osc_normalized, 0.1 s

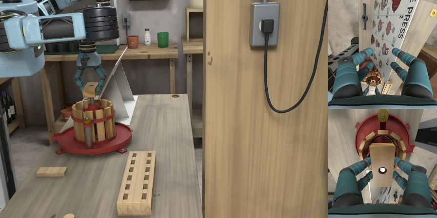R 286 -13 217, 0 0 -100, -98 18 0, 37, tips 19 -26 130, 19 27 131, -19 27 131, -19 -26 131. L 363 341 350, 0 0 -100, 100 -1 0, 40, tips 18 28 131, 19 -28 131, -19 -28 131, -19 28 131. Base. Camera 320 -1388 596, 16 93 -33, 98 -18 -3

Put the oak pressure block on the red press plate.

[0.000, 0.000, 0.000, 0.000, 0.000, 0.000, 0.60, 0.000, 0.000, 0.000, 0.000, 0.000, 0.000, 0.000, 0.000, 0.000, 0.000, 0.000, 0.000, 0.000, 0.000, 0.000, 0.000, 0.000, 0.000, 0.28, 0.000, 0.000, 0.000, 0.000, 0.000, 0.000, 0.000, 0.000, 0.000, 0.000, 0.000, 0.000, 0.000, 0.000, 0.000]
